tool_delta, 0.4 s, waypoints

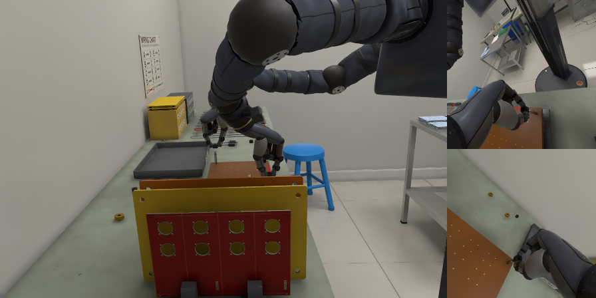R -44 316 1115, 1 100 0, -100 1 -4, 4, tips 15 33 124, 16 59 126, 7 45 62, -10 42 56, -22 42 51. L 95 315 832, 0 100 1, -89 0 -46, 4, tips 15 -34 124, 15 -60 126, 7 -45 63, -10 -43 56, -22 -42 51. Base. Camera 448, -1 29 96, 100 5 0

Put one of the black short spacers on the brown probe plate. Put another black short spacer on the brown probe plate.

R499500500500500500496t503518494i503483494m500500500r500500500l500500500 L504500502500501502496t502482494i503517493m500500500r500500500l500500500 B500500500
